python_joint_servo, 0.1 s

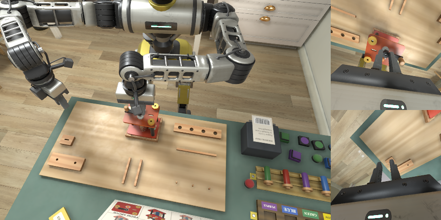R joints 119 67 -106 108 -77 96 -110, 400 -322 185, 1 0 -100, 50 87 0, 22. L joints 98 5 -84 86 97 -96 -99, 407 -55 172, 1 -2 -100, -1 -100 2, 18. Torso joints 342. Base. Camera 758 59 742, -53 -4 -84, -7 100 0
right.servo_j([2.069, 1.177, -1.849, 1.885, -1.341, 1.684, -1.924])
right.gripper.move(0.022)
left.servo_j([1.714, 0.088, -1.464, 1.495, 1.697, -1.677, -1.725])
left.gripper.move(0.018)
torso.move(0.342)
base.move(0.000, 0.000, 0.000)

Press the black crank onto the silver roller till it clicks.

right.servo_j([2.066, 1.168, -1.849, 1.867, -1.334, 1.689, -1.932])
left.servo_j([1.690, 0.084, -1.490, 1.492, 1.681, -1.663, -1.731])
left.gripper.move(0.007)
torso.move(0.341)
